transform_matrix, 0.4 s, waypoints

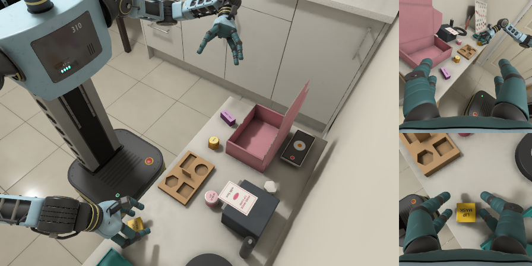R 539 -238 42, 33 48 -81, 82 -57 0, 52, tips 19 -34 131, 19 34 131, -19 34 131, -19 -34 131. L 446 310 206, 38 -86 -34, -81 -49 32, 112, tips 19 66 131, 19 -66 131, -19 -66 131, -19 66 131. Base. Camera 824 -335 755, -36 49 -80, 82 57 -2
right matrix: 0.465 0.821 0.331 0.539 0.667 -0.571 0.478 -0.238 0.582 -0.001 -0.813 0.042; gripper: 0.052; thumb: 0.019 -0.034 0.131; index: 0.019 0.034 0.131; middle: -0.019 0.034 0.131; ring: -0.019 -0.034 0.131
left matrix: 0.443 -0.810 0.384 0.446 -0.153 -0.490 -0.858 0.310 0.883 0.321 -0.341 0.206; gripper: 0.112; thumb: 0.019 0.066 0.131; index: 0.019 -0.066 0.131; middle: -0.019 -0.066 0.131; ring: -0.019 0.066 0.131
base: 0.000 0.000 0.000

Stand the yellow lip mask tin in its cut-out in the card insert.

right matrix: 0.465 0.821 0.332 0.539 0.667 -0.571 0.478 -0.238 0.582 -0.001 -0.814 0.041; gripper: 0.036; thumb: 0.019 -0.027 0.131; index: 0.019 0.026 0.131; middle: -0.019 0.026 0.131; ring: -0.019 -0.026 0.131
left matrix: 0.443 -0.810 0.384 0.446 -0.153 -0.490 -0.858 0.310 0.884 0.321 -0.341 0.205
